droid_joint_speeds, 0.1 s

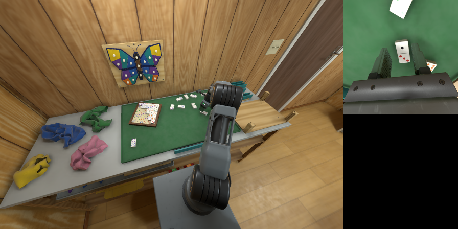R joints 32 47 80 15 50 -76, 553 -267 59, 17 12 -98, 57 -82 -1, 42. Torso joints 484. Base. Camera 15 144 689, 64 -19 -75, -28 -96 0

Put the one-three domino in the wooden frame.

[-0.01, -0.02, 0.02, -0.02, -0.02, 0.05, 0.56, 0.000, 0.000, 0.000, 0.00]
